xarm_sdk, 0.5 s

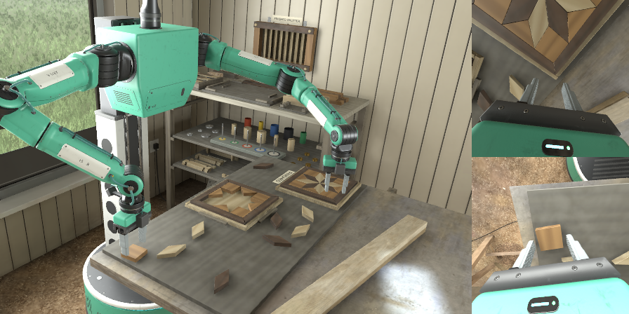R 390 -436 772, 0 0 -100, -12 99 0, 66. L 750 204 817, 0 0 -100, 90 44 0, 50. Base. Camera 1193 -1166 1511, -50 78 -39, 83 56 5
right.set_servo_cartesian([389.7, -436.0, 771.8, 179.9, -0.2, -173.4])
right.set_gripper_position(509)
left.set_servo_cartesian([749.8, 204.4, 817.1, -179.8, 0.0, 116.2])
left.set_gripper_position(385)
base.move(0.0, 0.0, 0.0)

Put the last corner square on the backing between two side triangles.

right.set_servo_cartesian([390.5, -436.2, 758.3, 179.9, -0.1, -173.4])
left.set_servo_cartesian([750.0, 204.4, 817.0, -179.7, 0.0, 116.2])
base.move(0.1, 0.0, 0.0)
